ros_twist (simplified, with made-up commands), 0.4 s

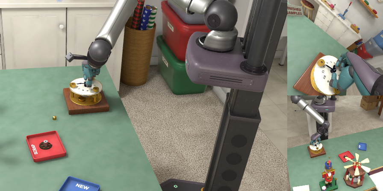R 524 -9 91, 2 -1 -100, 38 -93 2, 12, tips 17 28 106, 17 66 108, 6 43 73, -10 41 64, -21 39 57. Base. Camera 260 1416 977, 2 -84 -54, -99 -9 11

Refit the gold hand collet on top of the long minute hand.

twist: {linear: {x: 0.103, y: 0.158, z: 0.000}, angular: {x: -0.02, y: 0.02, z: 0.11}}
gripper: {position: 0.011}
thumb: {thumb_x: 0.000, thumb_y: 0.000, thumb_z: 0.000}
index: {index_x: 0.000, index_y: 0.000, index_z: 0.000}
middle: {middle_x: 0.000, middle_y: 0.000, middle_z: 0.000}
ring: {ring_x: 0.000, ring_y: -0.002, ring_z: 0.003}
little: {little_x: -0.001, little_y: -0.001, little_z: 0.007}
cmd_vel: {linear: {x: 0.000, y: 0.000}, angular: {z: 0.000}}
